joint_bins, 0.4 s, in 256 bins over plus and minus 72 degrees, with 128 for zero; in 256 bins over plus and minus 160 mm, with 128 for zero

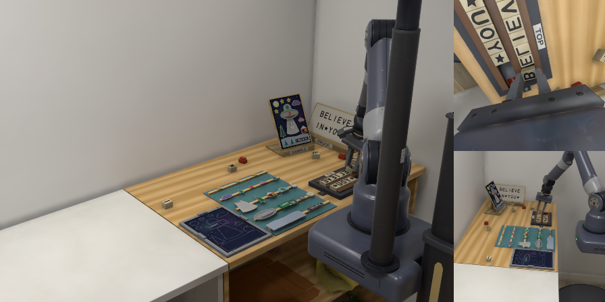R joints 47 47 92 16 36 30, 405 -320 48, 19 3 -98, 98 0 19, 28. Torso joints 516. Base. Camera -676 1090 844, 72 -57 -39, -62 -78 -1

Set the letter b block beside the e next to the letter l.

120 134 117 103 144 155 46 128 128 128 128
